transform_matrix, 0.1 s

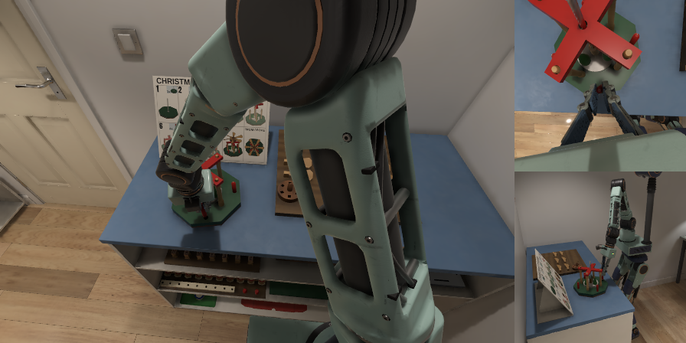R 377 335 91, 29 8 -95, 25 -97 -1, 13. Base. Head 5 48. Camera -1 142 680, 67 6 -74, 9 -100 0
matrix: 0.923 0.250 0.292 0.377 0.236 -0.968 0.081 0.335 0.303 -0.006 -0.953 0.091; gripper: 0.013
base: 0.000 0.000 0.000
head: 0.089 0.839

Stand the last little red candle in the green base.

matrix: 0.922 0.257 0.291 0.376 0.243 -0.966 0.082 0.335 0.302 -0.005 -0.953 0.089; gripper: 0.000
head: 0.089 0.837
